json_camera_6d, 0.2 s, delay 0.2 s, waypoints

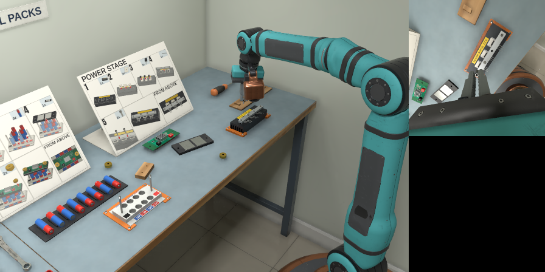R 148 -145 1530, -6 79 62, 100 1 8, 8. Camera 850, -1 -84 -55
{"arm": {"position": [0.148, -0.145, 1.530], "rotation": [-0.055, -0.618, 0.785, 0.997, 0.012, 0.079], "gripper": 0.008}}

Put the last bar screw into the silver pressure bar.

{"arm": {"position": [0.193, -0.129, 1.584], "rotation": [-0.251, -0.534, 0.807, 0.968, -0.140, 0.209], "gripper": 0.000}}
